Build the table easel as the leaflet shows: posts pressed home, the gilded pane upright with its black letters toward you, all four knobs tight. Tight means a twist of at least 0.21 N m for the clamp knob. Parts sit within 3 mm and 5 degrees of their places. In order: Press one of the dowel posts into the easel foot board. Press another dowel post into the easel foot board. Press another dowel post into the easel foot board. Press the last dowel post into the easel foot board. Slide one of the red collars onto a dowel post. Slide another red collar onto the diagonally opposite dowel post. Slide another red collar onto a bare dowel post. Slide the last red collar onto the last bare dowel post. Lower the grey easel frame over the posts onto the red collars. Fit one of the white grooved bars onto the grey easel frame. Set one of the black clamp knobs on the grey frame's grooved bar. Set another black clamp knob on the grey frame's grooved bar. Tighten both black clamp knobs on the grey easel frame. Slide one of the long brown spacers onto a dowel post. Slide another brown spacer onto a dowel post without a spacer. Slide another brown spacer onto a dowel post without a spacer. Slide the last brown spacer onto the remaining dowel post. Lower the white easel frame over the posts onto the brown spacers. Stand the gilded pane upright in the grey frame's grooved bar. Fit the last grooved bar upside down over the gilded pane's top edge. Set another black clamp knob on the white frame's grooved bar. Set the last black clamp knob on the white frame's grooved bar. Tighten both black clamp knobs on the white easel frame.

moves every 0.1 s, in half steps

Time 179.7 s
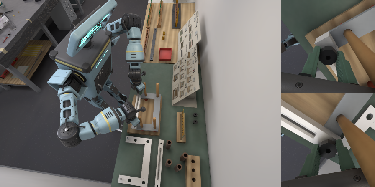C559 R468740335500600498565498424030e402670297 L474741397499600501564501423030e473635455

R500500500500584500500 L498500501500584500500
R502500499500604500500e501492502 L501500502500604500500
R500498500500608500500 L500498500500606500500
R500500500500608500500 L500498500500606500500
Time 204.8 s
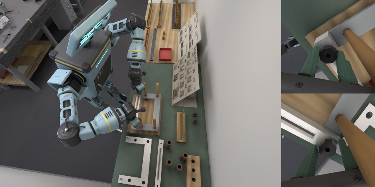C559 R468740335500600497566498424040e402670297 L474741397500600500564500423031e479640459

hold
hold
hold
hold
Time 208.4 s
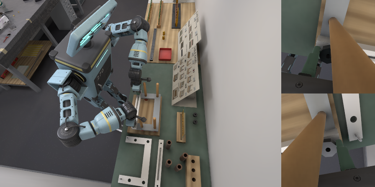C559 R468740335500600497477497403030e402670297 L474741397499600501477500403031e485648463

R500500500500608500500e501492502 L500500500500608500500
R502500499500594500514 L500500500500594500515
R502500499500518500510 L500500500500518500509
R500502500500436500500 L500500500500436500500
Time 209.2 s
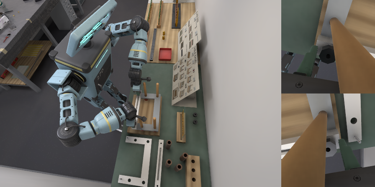C559 R468740335500600497503497400040e402670297 L474741397500600501502501400040e484646462

R500502500500392500500e498502499 L500502500500392500500
R500500500500400500460 L500500500500400500460
R500500500500436500500 L500498500500438500500
L500500500500478500500
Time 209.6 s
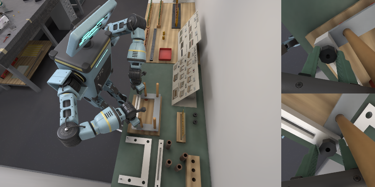C559 R468740335500600497565498424040e402670297 L474741397500600500564501423031e480641460

R500500500
hold
hold
R500498500500508500500 L500500500500508500500
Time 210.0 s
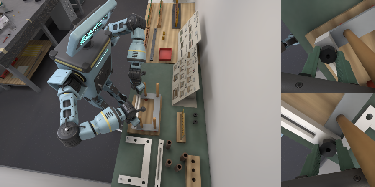C559 R468740335500600497566498425029e402670297 L474741397499600500565501424030e480641460

R500498500500546500500 L500500500500546500500
R500498500500586500500e500494500 L500500500500586500500
R500498500500604500500 L500500500500604500500
R500498500500608500500 L500500500500608500500
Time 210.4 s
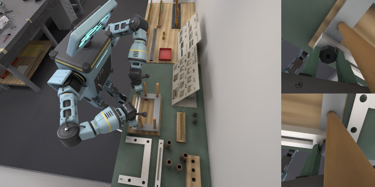C559 R468740335500600497519497402029e402670297 L474741397499600500517501401030e483645462

R500498500500608500500e500496500 L500500500500608500500e516524510
R500500500500608500500 L500500500500608500500
R500500500500608500500 L498500501500608500500
R500500500500594500515 L499500502500594500514
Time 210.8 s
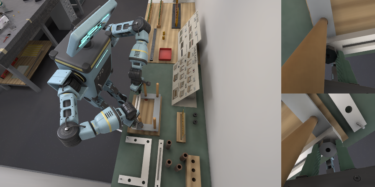C559 R468741335500600497441498419029e402670297 L474741397499600500440500420030e487651465

R500498500500518500511e498492501 L501500502500518500510
R500498500500436500500 L500500500500436500500
R500500500500398500500 L498500499500398500500
R498504501500392500500 L500502500500392500500e482470489
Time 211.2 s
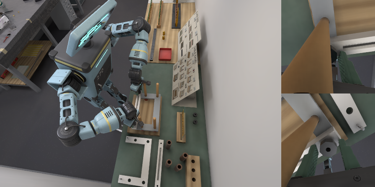C559 R468740335500600497463497407040e402670297 L474741397500600501462500408040e486650464

R500500500500392500500e498500499 L500500500500392500500
R500500500500392500500 L500498500500392500500
R500500500500392500500 L500498500500392500500
R500502500500398500460e500500500 L500500500500398500460
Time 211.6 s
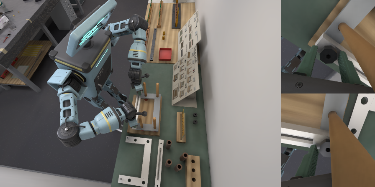C559 R468740335500600497543497410040e402671297 L474741397500600500542501409040e481643461

R500500500500436500500 L500500500500436500500
hold
hold
hold
L500500500
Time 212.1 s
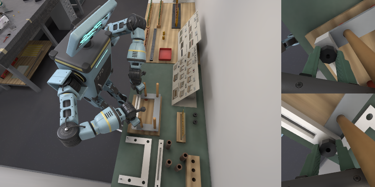C559 R468741335501600497566498425029e402670297 L474741397500600500565501424029e480641460

hold
hold
R500498500500546500500 L500500500500546500500
R500498500500590500500 L500500500500590500500
R500498500500606500500e500496500 L500500500500606500500
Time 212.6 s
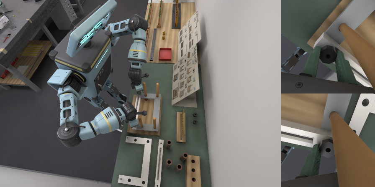C559 R468741335500600497538497408029e402670297 L474741397500600500537500407029e482643461

R500498500500608500500 L500500500500608500500
R500498500500608500500 L498500501500608500500
R500498500500608500500e501494502 L498500501500608500500
R500498500500608500500 L500500500502608499500
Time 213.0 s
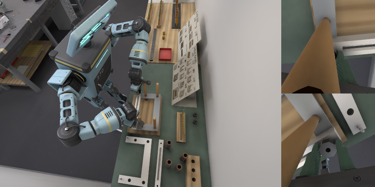C559 R468741335500600497459498409029e402670297 L474741397500600500457500410029e487650464

R500498500500594500515 L501500502500594500515
R500500500500518500511 L499502502500518500511
R500500500500436500500e498498499 L498500501502436499500e488480489
R498502501500398500500 L499498498502398499500
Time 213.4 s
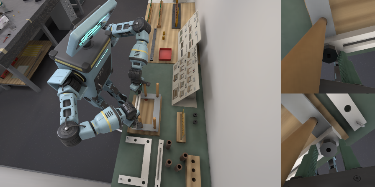C559 R468740335500600497454497411040e402669297 L474741397500600501452501412040e487651465

R500500500500392500500 L500500500500392500500
R500498500500392500500e498500499 L500500500500392500500
R500500500500392500500 L500500500500392500500e476468482
R500500500502392499500 L502500499500392500500
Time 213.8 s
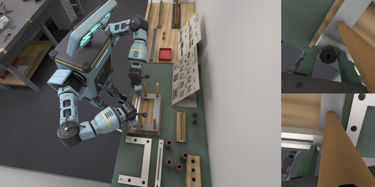C559 R468740335500600497534497406040e402670297 L474741397500600501532501405040e483645462

R500500500502400499460 L500498500500398500460
R500502500500438500500 L500500500500436500500
R500500500500478500500
R500500500500496500500
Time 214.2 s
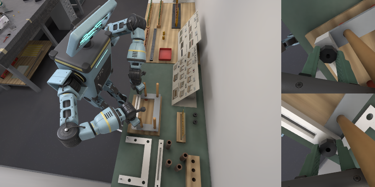C559 R468740335500600498566498425031e402671297 L474741397500600500565501424030e480641460

R500500500500508500500 L501500502500508500500
R500500500500546500500e501490502 L501500502500546500500
R500500500500586500500 L501500502500586500500
R500500500500604500500 L501500502500604500500
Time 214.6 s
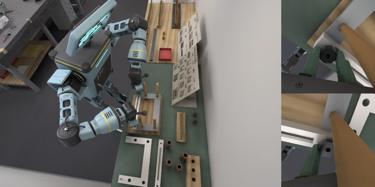C559 R468740335501600498529498404031e402670297 L474741397500600500527501404030e482643461

R500500500500608500500 L500500500500608500500
R500500500500608500500e502496501 L500500500500610500500
R500500500500608500500 L500500500500608500500
R500500500500608500500 L500500500500608500500
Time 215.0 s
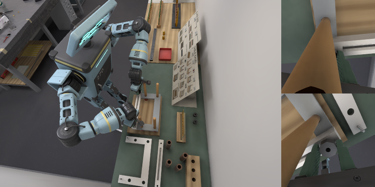C559 R468740335501600498450498414031e402670297 L474741397500600500448500414030e487650464

R500500500500594500514 L500500500500594500515
R500500500500518500509e502494501 L500500500500518500510
R500500500500436500500 L498500501500436500500e489480491
R500498500500398500500 L498500501500398500500
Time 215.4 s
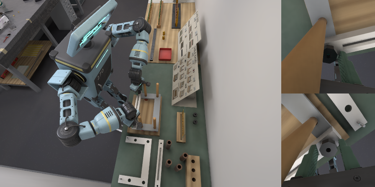C559 R468740335501600498454498411040e402669297 L474741397500600500452500412040e487651465

R499498498500392500500 L499498498500392500500
R500502500500392500500 L500500500500392500500
R502500499500392500500e502500501 L500500500500392500500
R500500500500392500500 L500500500500392500500
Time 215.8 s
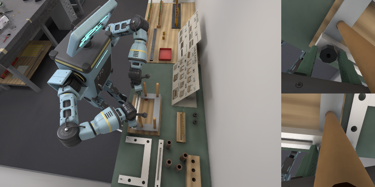C559 R468740335500600498533498406040e402670297 L474741397500600500532500405040e483645462

R500500500500400500460 L502500499500398500460e473470481
R498502501500438500500 L500500500500436500500
R500500500500478500500
R500500500500496500500
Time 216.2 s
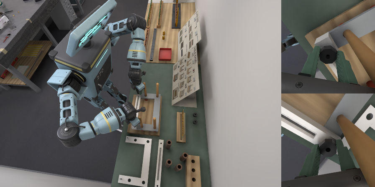C559 R468740335500600498566498425031e402670297 L474741397500600500565500424031e480641460

R500500500500506500500 L500500500501508502500
R500500500500546500500 L500500500501546502500
R500500500500588500500e502494501 L498500501500586500500
R500500500500604500500 L498500501500604500500
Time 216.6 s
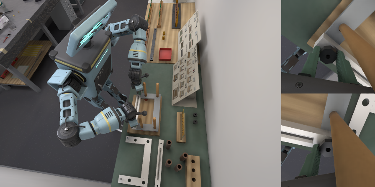C559 R468740335500600498528498404031e402670297 L474741397500600500528500404031e482644461

R500500500500602500500 L498500501501604502500
R500500500500496500500 L500500500500496500500
hold
hold
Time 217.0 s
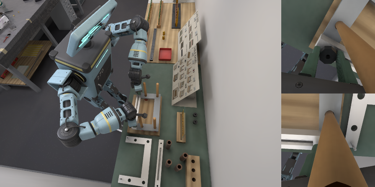C559 R468740335500600498520498402031e402671297 L475741397500600500519500402031e484646462

hold
hold
L498500501500520500500
L498500501502538501500
L498500501502530501500
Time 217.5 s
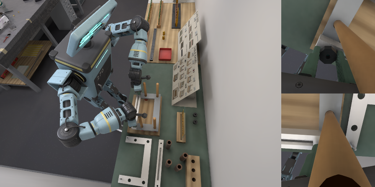C559 R468740335500600498520498402031e402671297 L475741397500600500510500401031e484647463

hold
L498500501
L498500501500504500500
R500500500500506500500
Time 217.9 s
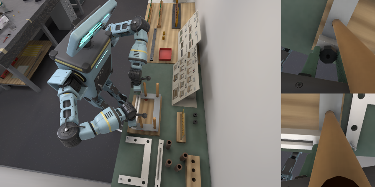C559 R468740335500600498520498402031e402671297 L474741397500600501502501400031e485647463

R500500500500540500500e501490502
R500500500500578500500
R500498500500596500500
R500500500500480500500 L500500500500500500500
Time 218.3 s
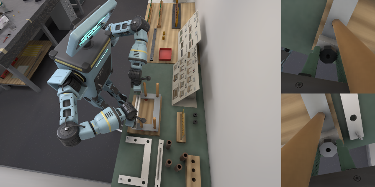C559 R468740335500600498473498404030e402670297 L474741397500600501502501400031e485647463

hold
hold
hold
hold
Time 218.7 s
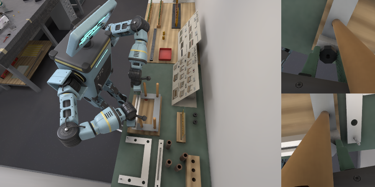C559 R468740335500600498500498400029e402670297 L474741397500600501502501400031e485647463

R498500501500520500500e501492502
R500500500500538500500
R500500500500530500500
hold
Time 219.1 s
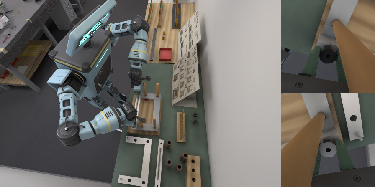C559 R468740335500600498482498402029e402669297 L474741397500600501502501400031e485647463

hold
R500500500500538500500
R500500500500570500500
R500500500500552500500
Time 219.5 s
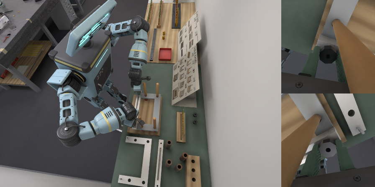C559 R468740335500600498457498410029e402670297 L475741397500600501502501400031e485647463

hold
hold
hold
R500500500500502500515 L498500501500500500515
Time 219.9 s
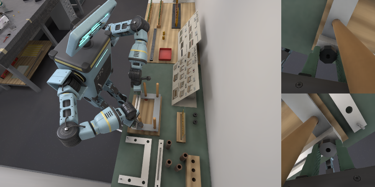C559 R468740335500600498451498413029e402670297 L475741397500600501502501400031e485647463

R500500500500502500513 L498500501500500500511
L500500500
hold
R500490500 L502492499
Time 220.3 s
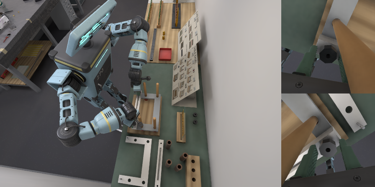C559 R468740335500600498450498414042e402670297 L474741397500600501502501400042e484647463

R498476501500498500500 L502476499500498500500
R499452496500496500508 L502452501
R497428489e485470500 L501428504500498500500
R493432462501488502500e474476495 L503414516502510499540
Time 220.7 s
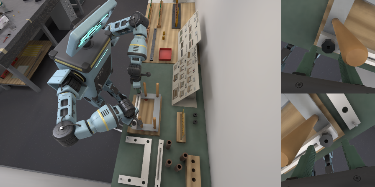C559 R468728333500600497452498412050e400666297 L475728398500600501502501400042e483642466

R484464425501468504500e457498488 L511414536504530501540
R481488408502450506500e459510487 L515430544504548501540
R483498415502438506500e468510491 L514452540506560498540
R488502433502432508500e484510494 L513476538506566498540
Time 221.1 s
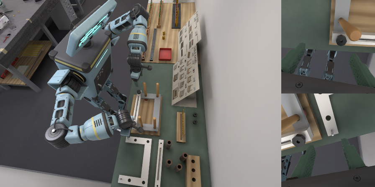C559 R464725315496600498490498401050e392667294 L478715407501600504464504407091e484637477

R493500442500430508500e493504498 L515486535506568498500
R500500450498430507500e504500501 L512498534506566498500
R505498455496432507500 L512506534505566496500
R511500461496432507500 L513516536505568496500
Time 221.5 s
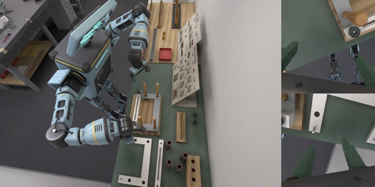C559 R464725304490599494541498409050e392667294 L480715415506600506423508436110e487639484

R519500467495430506500 L515524535505568494500
R525500472495430506500 L514530533503566495500
R531500478495432506500 L512532534503566495500e510516534
R537498485495432504500 L513532536503566495500
